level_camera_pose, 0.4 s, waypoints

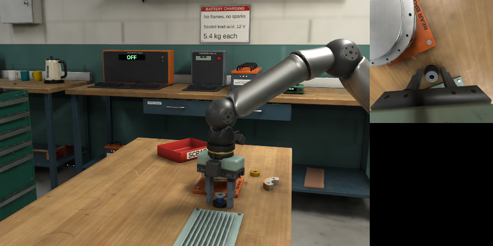R 89 393 915, 0 100 0, 82 0 -57, 48. Camera 406, 0 21 98, 100 0 0
R522598479500600500582500443048

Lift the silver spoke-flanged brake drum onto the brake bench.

R522592479500600500582500443048
